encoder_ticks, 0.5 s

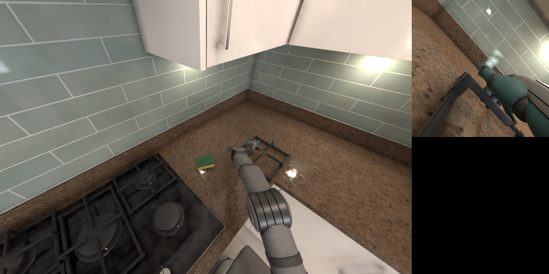R joints -59 61 -14 62 -74 40 110, 570 422 13, 48 -1 -88, 88 -1 48, 0, tips 54 80 67, 20 62 86, 4 65 91. Torso joints 550. Base. Head 46 43. Camera -3 220 618, 51 53 -68, 72 -69 0
1372,2739,1884,2755,1210,2503,3302,0,54,80,67,20,62,86,4,65,91,550,0,0,2048,2575,2536

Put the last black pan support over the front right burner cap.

1370,2760,1878,2749,1204,2498,3321,0,54,80,67,19,63,86,4,65,91,550,0,0,2048,2576,2536
